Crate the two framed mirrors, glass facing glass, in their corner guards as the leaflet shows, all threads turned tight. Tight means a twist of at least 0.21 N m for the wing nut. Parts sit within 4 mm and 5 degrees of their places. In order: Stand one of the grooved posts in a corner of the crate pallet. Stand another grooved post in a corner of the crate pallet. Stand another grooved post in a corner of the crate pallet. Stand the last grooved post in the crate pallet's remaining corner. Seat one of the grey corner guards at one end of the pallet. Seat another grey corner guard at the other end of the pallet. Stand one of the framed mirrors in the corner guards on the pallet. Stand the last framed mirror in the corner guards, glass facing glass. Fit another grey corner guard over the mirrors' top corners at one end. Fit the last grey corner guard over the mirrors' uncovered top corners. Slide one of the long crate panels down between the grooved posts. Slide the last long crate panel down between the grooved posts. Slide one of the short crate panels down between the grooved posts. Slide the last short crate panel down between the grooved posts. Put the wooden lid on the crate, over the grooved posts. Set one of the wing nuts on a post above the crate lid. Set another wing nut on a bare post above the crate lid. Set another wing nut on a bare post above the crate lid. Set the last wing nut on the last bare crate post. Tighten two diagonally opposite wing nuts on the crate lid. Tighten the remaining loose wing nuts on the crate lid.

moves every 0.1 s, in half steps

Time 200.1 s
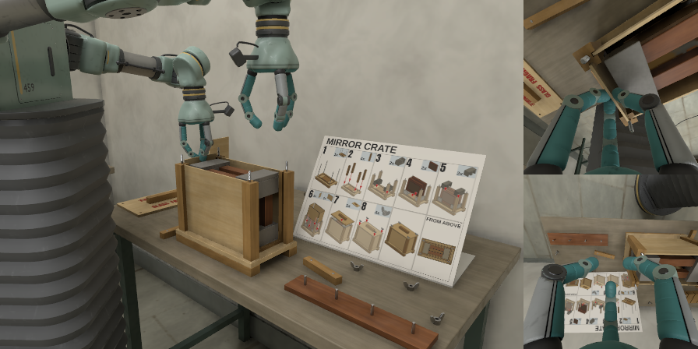C516 R506528444500600500469500595041t500472646i525514646m475514647e453474397 L459561521505600497573494432002t500511647i507495645m494495646e435508589

L496498499t500502500i502499500m498499500
Lt500503500i503498500m497498500
Lt500504500i504498500m496498500
Lt500505499i504498500m493497500
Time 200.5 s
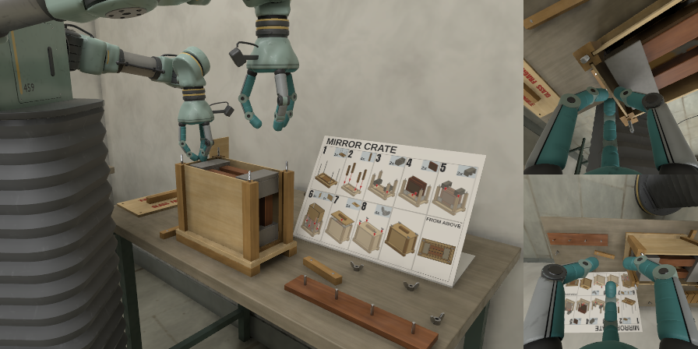C516 R506528444500600500469500595041t500472646i525514646m475514647e453474397 L459561521505600497573494432010t500515647i510493645m491493646e435508589

Lt500504500i504499501
hold
Li502499501
R493498495 L498492499i502499501m499500501
R479498483 L498474499
